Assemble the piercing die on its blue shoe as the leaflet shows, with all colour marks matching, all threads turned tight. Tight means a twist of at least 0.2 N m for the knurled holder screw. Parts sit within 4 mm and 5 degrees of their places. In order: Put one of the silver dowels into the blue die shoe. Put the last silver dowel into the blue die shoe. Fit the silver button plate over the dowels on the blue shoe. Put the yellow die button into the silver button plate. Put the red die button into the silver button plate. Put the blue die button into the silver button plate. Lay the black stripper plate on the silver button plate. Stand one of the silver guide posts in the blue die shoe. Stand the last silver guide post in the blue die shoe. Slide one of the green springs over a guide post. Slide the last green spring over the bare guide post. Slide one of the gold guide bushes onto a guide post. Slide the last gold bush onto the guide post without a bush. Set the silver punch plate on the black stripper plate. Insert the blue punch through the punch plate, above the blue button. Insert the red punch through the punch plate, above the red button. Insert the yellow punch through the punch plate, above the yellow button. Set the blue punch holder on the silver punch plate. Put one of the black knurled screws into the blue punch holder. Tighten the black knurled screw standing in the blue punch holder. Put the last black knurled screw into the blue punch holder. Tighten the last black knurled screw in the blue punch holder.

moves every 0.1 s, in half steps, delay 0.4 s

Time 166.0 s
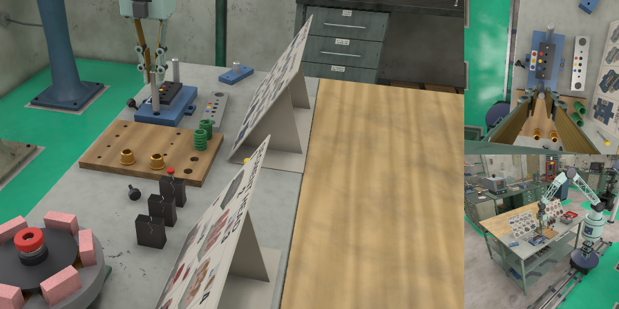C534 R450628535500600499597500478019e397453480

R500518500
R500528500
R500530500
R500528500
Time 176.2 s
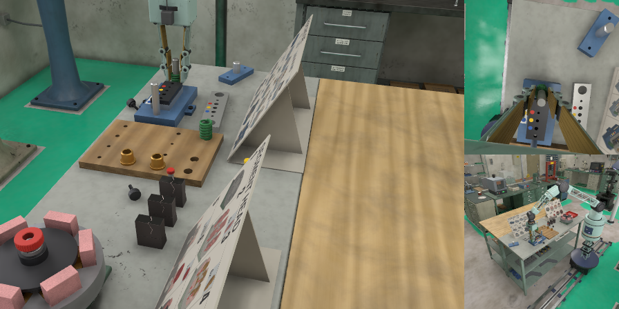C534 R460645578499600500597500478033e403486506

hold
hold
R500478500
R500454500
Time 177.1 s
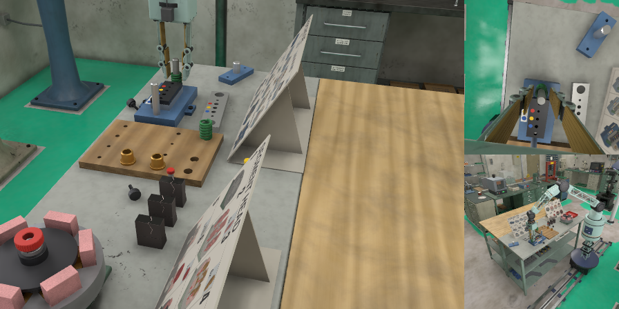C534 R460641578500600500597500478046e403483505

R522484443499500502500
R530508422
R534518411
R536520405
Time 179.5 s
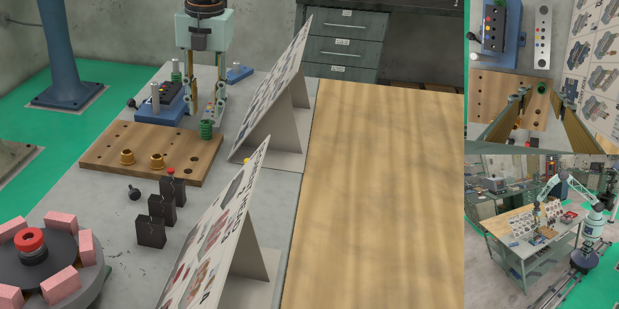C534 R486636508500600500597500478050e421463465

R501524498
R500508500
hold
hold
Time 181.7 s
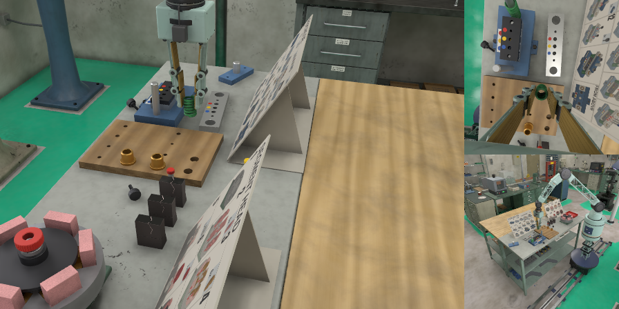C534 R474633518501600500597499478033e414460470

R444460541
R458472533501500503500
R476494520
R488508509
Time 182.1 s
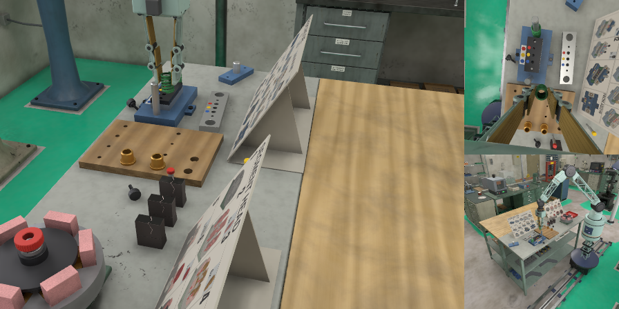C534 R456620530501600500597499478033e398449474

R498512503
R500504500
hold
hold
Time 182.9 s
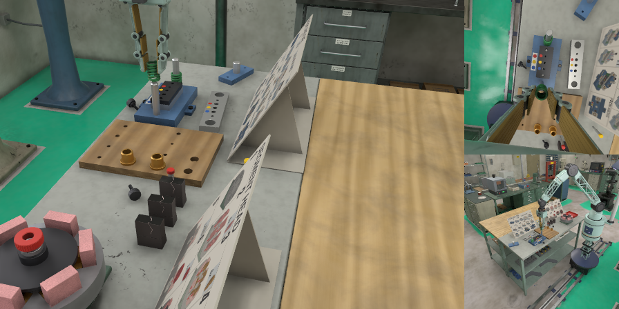C534 R450618535500600500597500478033e394448476

R500532500
R500536500
R500540500
R500540500
R500540500
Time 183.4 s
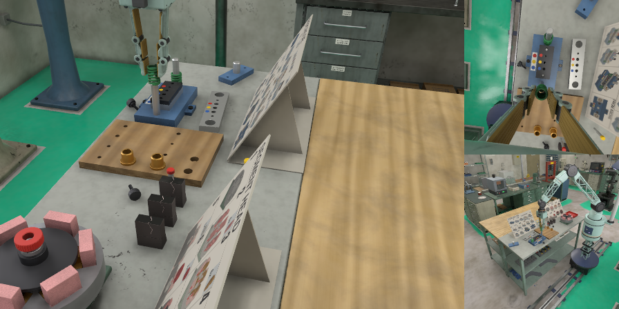C534 R450623535500600500597500478033e396451478

R500540500
R500542500
R500540500
R500540500
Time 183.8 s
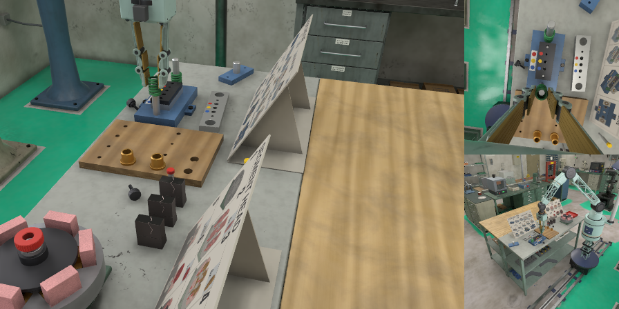C534 R450631535500600500597500478033e399456482

R500536500
R500526500
R499514497
hold
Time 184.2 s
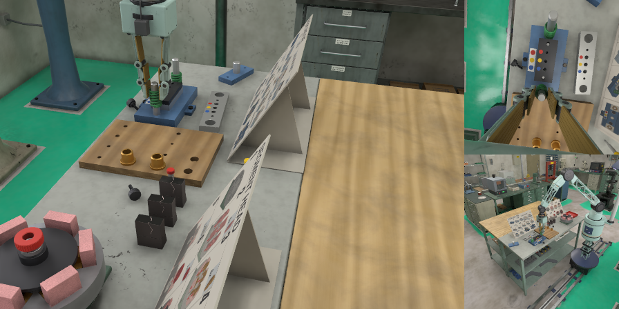C534 R450639535500600500597500478033e401460484

hold
R500504500500500500512
hold
hold
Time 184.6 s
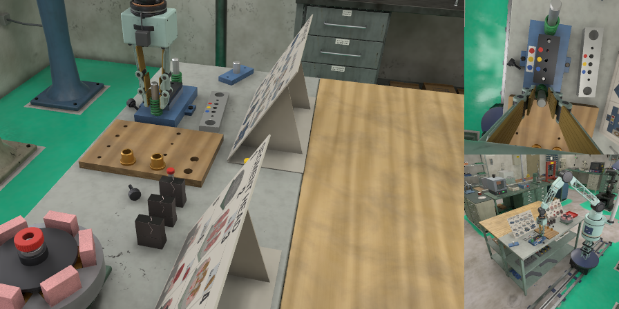C534 R450644535500600500597500478033e403463486

hold
hold
hold
hold
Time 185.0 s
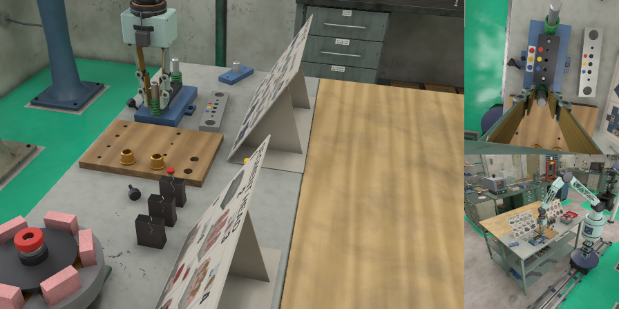C534 R450644535500600500597500478033e403463486

hold
R500474500
R500448500
R500422500
R500416500
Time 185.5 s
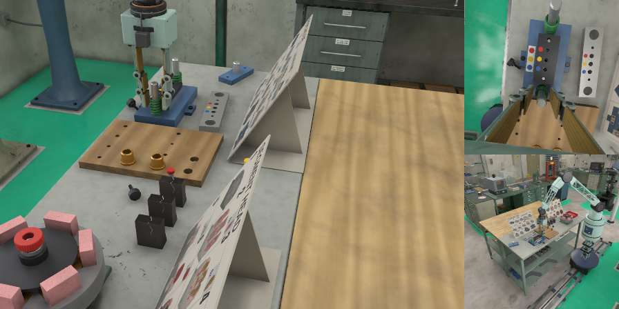C534 R450645535500600500597500478046e403464486

R498422492
R497438479
R492474453
R487506426
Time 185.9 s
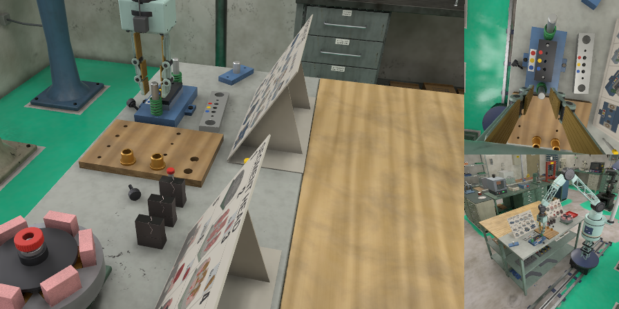C534 R450633535501600501597499478046e400457483

R484528408
R483536398
R480538396
R481536394
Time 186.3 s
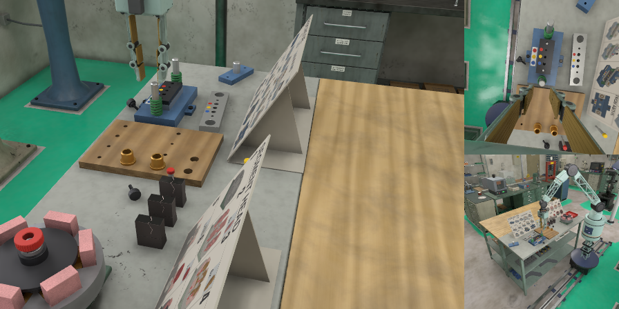C534 R449623528501600501597499478046e395448475

R481538394
R482538397
R483534407
R485528418
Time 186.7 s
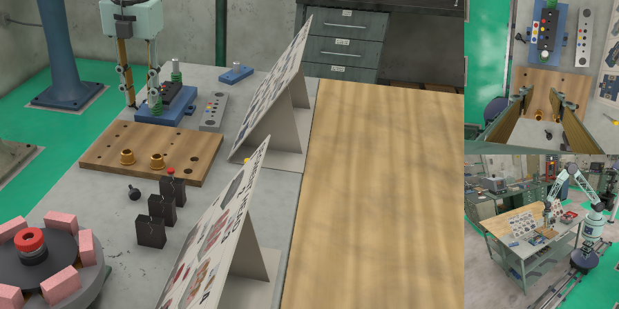C534 R445631507501600501597500478046e398445467

R489522442
R493514462
R495506485
hold
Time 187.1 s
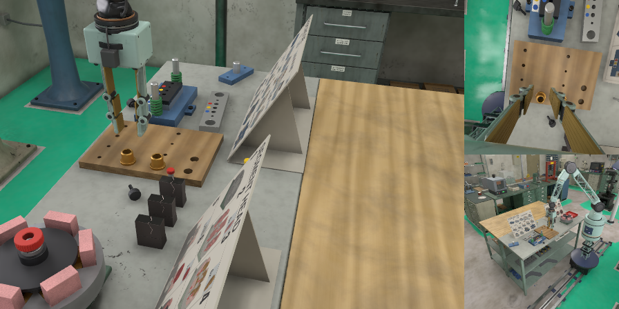C534 R441638486501600502597500478046e404444459

hold
hold
R501512498
R501526498
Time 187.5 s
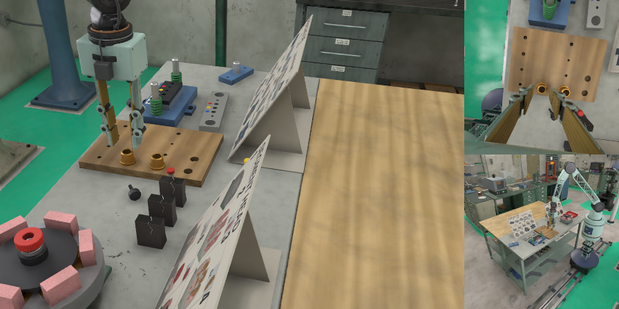C534 R440641479500600501597500478046e407445456

R502536501
R502538501
R500530500
R500520500
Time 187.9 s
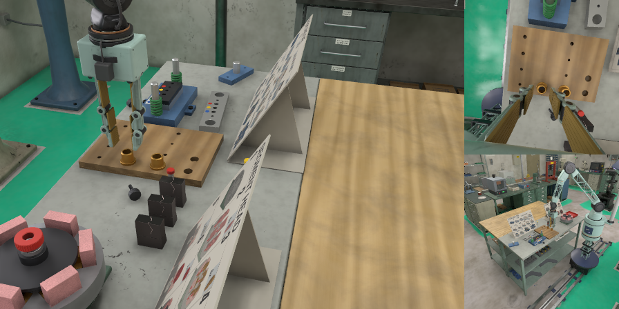C534 R440643479500600500597500478046e408446457

hold
hold
hold
R500500500500500500472
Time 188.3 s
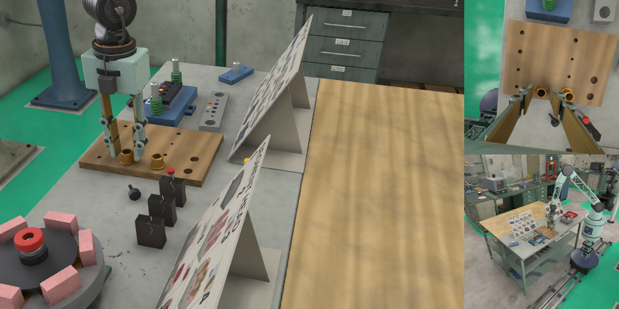C534 R440650479500600500597500478046e412452460

hold
hold
hold
hold
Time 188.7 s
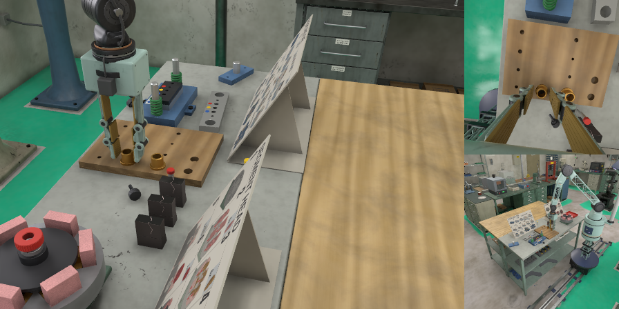C534 R440650479500600500597500478046e413452460

hold
hold
hold
R500478507
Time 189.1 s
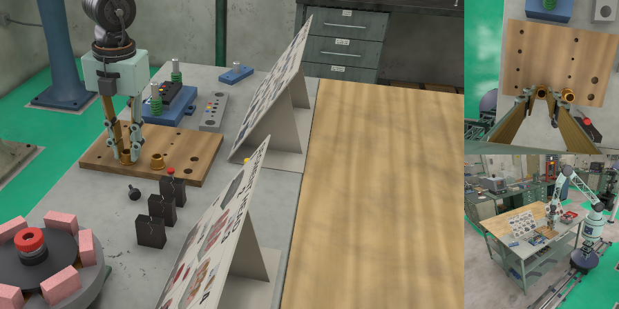C534 R440650479500600500597500478028e413452460

R503456518
R508444547
R515446578
R520448597
R520448600
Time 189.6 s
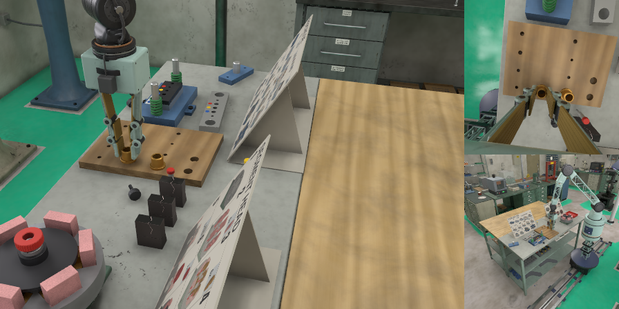C534 R441647480500600500597500477028e412451460

R520448600
R520448600
R520448600
R520450600
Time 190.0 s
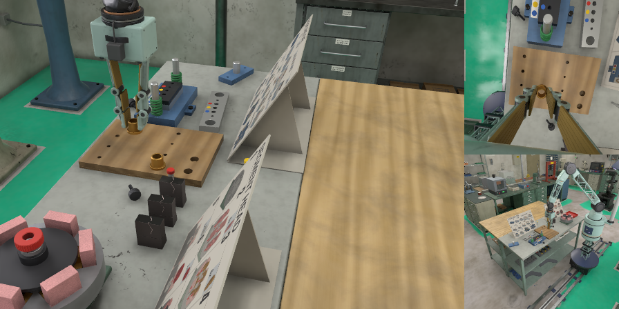C534 R444634499500600498597500478028e401446465

R521456603
R522468605
R522484608
R521496610
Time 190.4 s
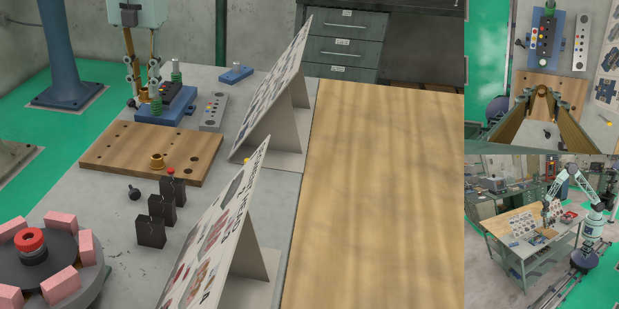C534 R448625517500600498597500477028e397445469

R524502614
R524504614
R522504613
R522504608
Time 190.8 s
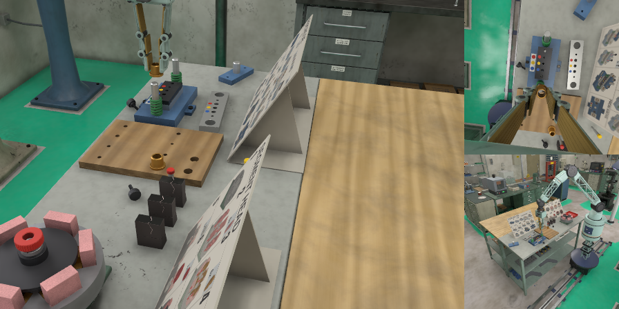C534 R453618542499600498597500477028e395453481

R521504595
R516506576
R510514549
R504520524
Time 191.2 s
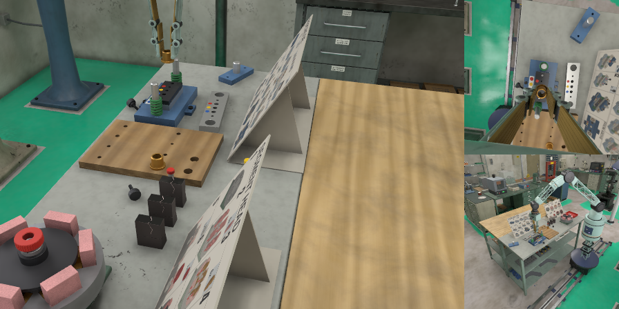C534 R457618563499600498597501477028e397462491

R503516507
hold
hold
hold
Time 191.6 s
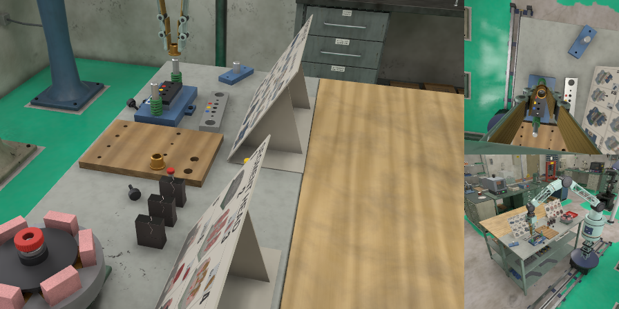C534 R460620578499600498597500478028e398473500

hold
hold
R500508500
R500516500
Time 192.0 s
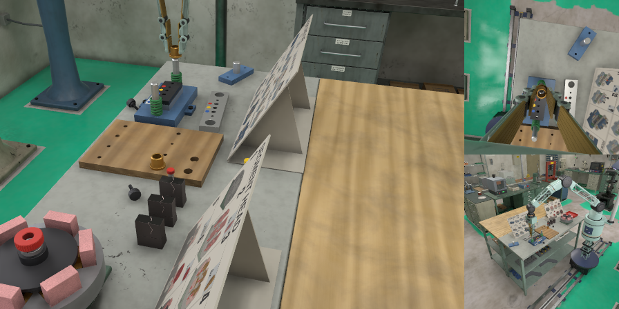C534 R460622578500600500597500478028e398473500

R500522500
R500522500
R500528500
R500532500
R500534500
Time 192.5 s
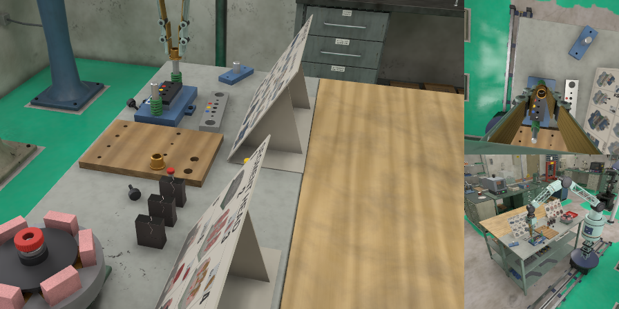C534 R460624578500600500597500478028e399474500

R500532500
R500528500
R500522500
R500512500
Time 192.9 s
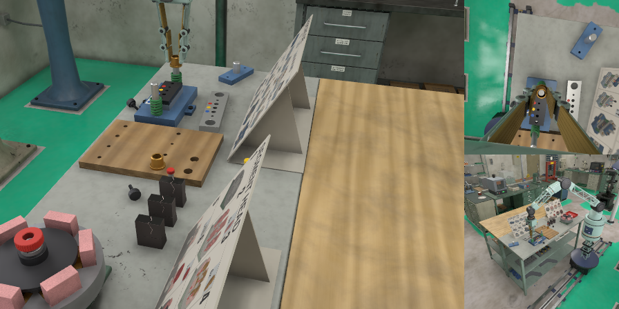C534 R460630578500600500597500478028e400477502

R500504500
hold
hold
R500504500500500500513
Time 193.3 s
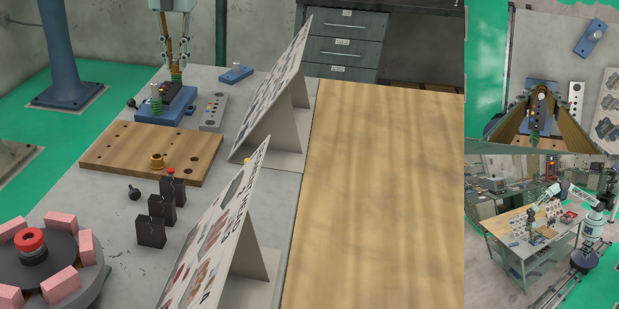C534 R460635578500600500597500478028e401481503

hold
hold
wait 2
R500500500
hold
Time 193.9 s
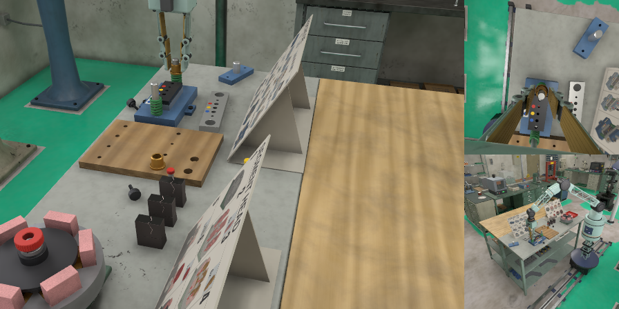C534 R460636578500600500597500478041e401481504

hold
R500474500
R501448498
R500428493
R501432484500500500505
R500452455
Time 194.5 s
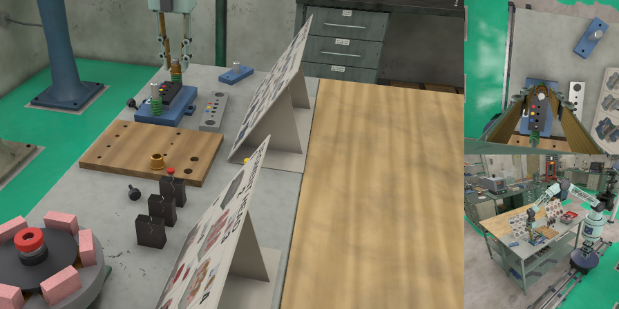C534 R460636578500600500597500478041e401481504

R498476423
R499498400
R499502391
R499504388
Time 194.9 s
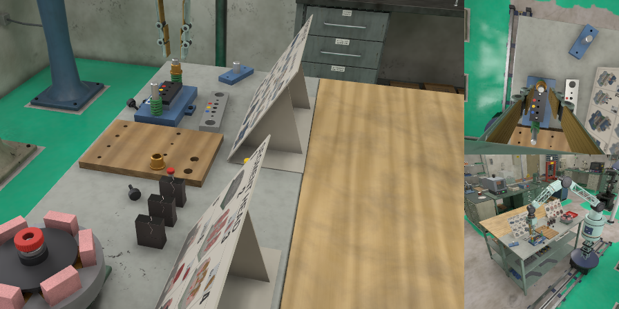C534 R460623576501600500597500478041e399473499

R497504387
R497504387
R500504387
R499512391
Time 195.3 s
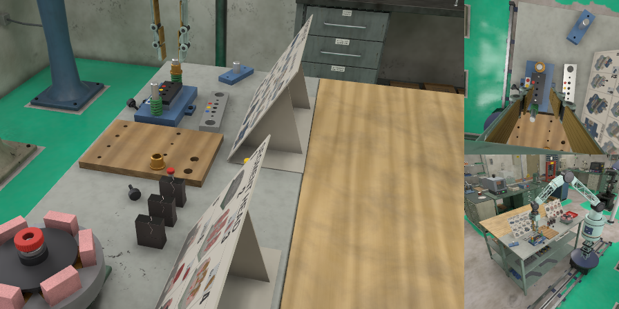C534 R460621557501600501597499478046e399461488

R498520393
R498530393
R500536394
R499538396
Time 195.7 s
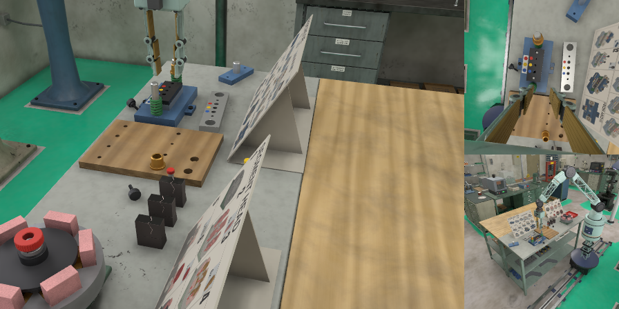C534 R459622533501600502597500478046e400452475

R499540396
R497538395
R499538396
R498534405
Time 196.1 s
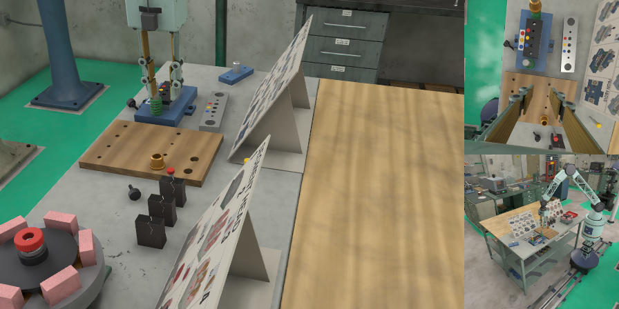C534 R459627511501600502597500478046e404448465

R498530416
R499522441
R501514465
R500506486
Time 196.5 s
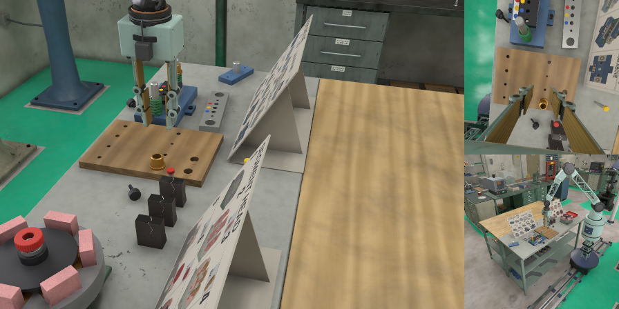C534 R459636489500600502597500478046e411448456

hold
R500500500
hold
R500502500
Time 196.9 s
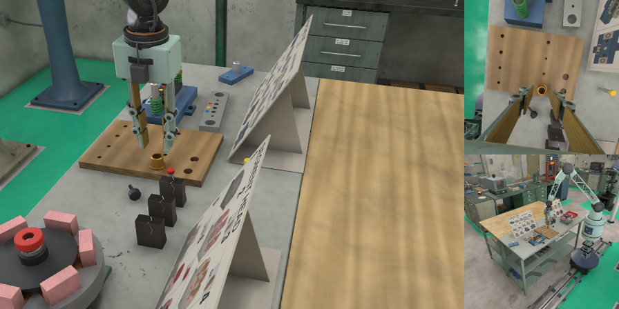C534 R459641475500600501597500477046e415449450

R502512501
R502524501
R502536501
R500538500
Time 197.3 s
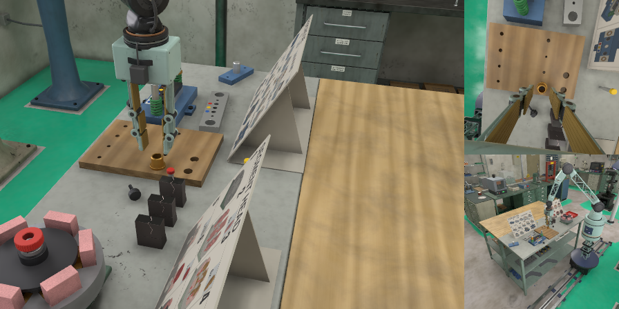C534 R458641474500600500597500478046e415449450

R498530499
R498518499
R500508500
hold
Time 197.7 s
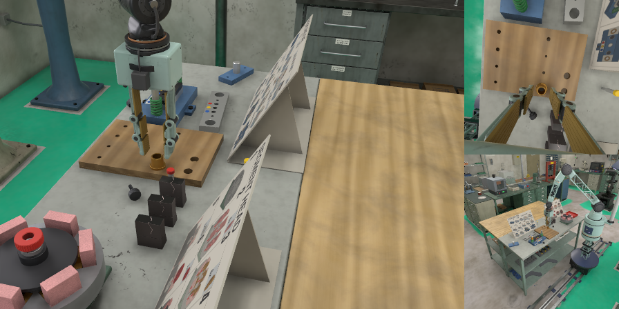C534 R459645475500600500597500478046e418452452

hold
R498500499500500500471
hold
R500500500
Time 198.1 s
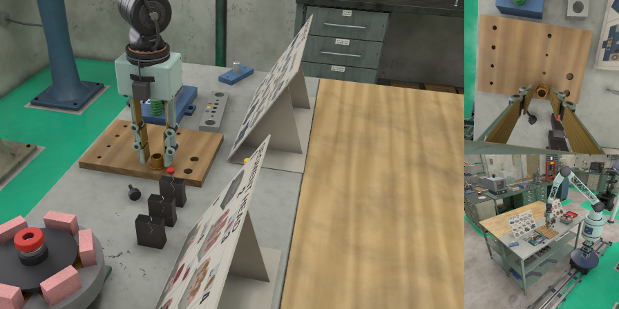C534 R459650475500600500597500478046e421456453

hold
hold
hold
hold
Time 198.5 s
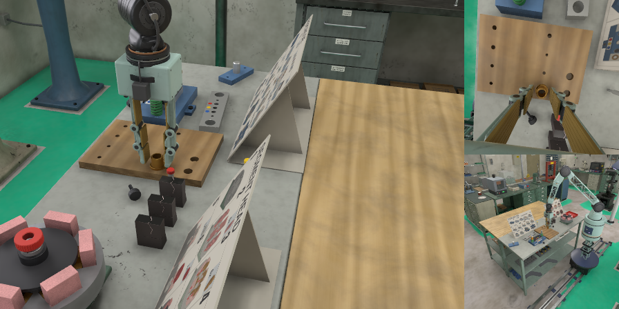C534 R459650475500600500597500478043e421456453

hold
R499478506
R498458518
R493446545
R490450574
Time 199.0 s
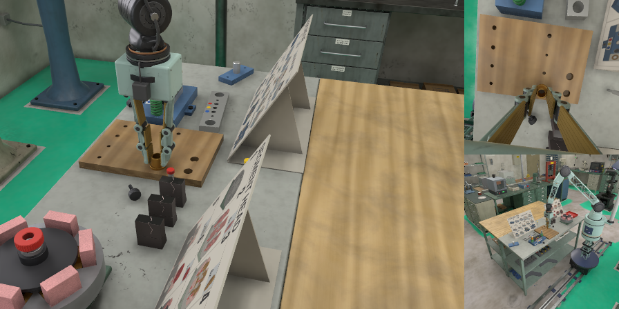C534 R459650475500600500597500478028e421456453

R485452592
R485454599
R487458600
R486460602
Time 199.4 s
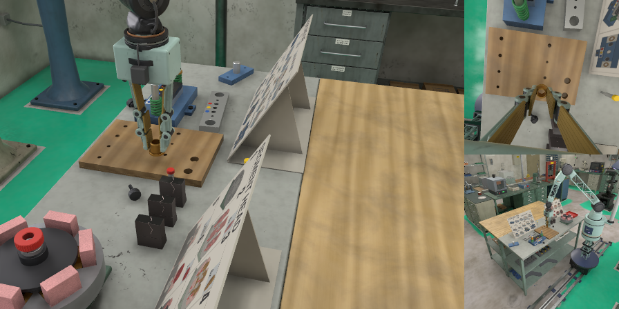C534 R458642481500600500597500477028e416451454

R486458602
R486458602
R485460599
R486464595
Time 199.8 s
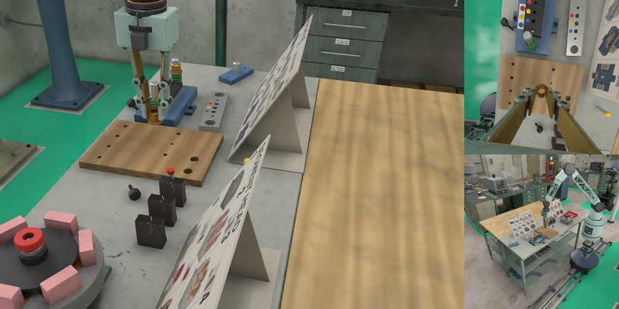C534 R455632502500600498597499477028e406448463

R488470580
R491480563
R496496537
R498510518
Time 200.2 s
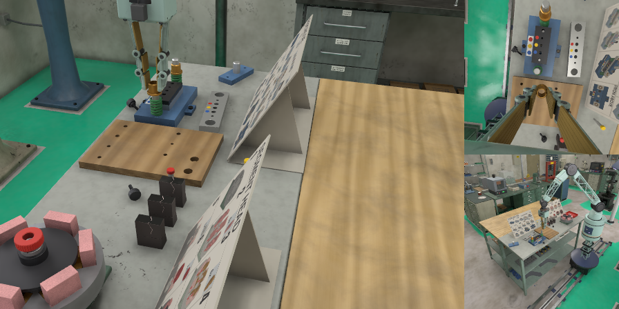C534 R451622526500600499597499477028e396448473

hold
hold
hold
R500500500
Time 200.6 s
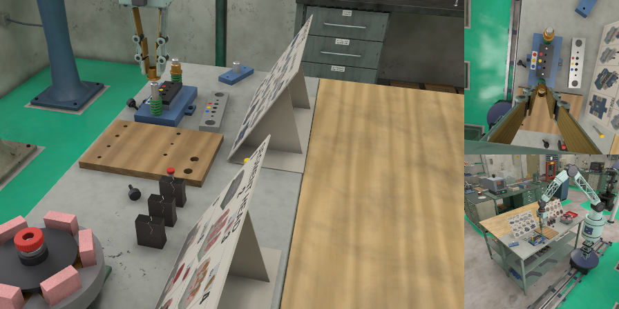C534 R450620535500600499597500478028e394449477

hold
R502508501
R500516500
R500522500
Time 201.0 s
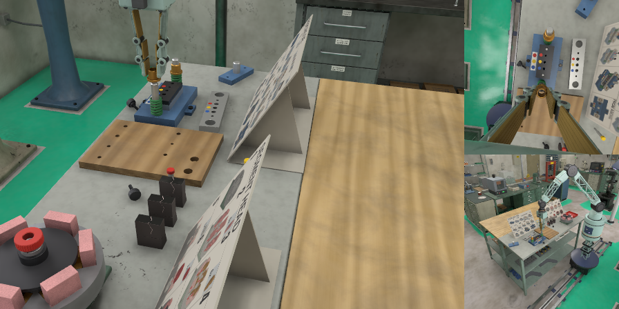C534 R450621535500600500597500478028e395449477

R500522500
R500526500
R500532500
R500534500
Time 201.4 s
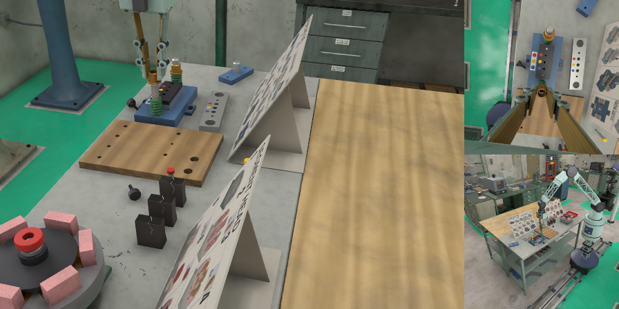C534 R450624535500600500597500478028e396451478

R500534500
R500530500
R500522500
R500510500
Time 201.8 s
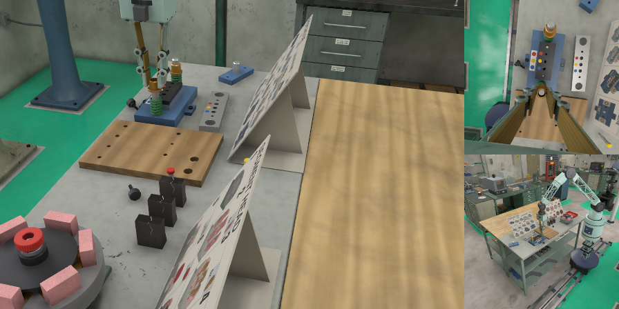C534 R450630535500600500597500478028e398454480

hold
hold
R500504500500500500512
hold
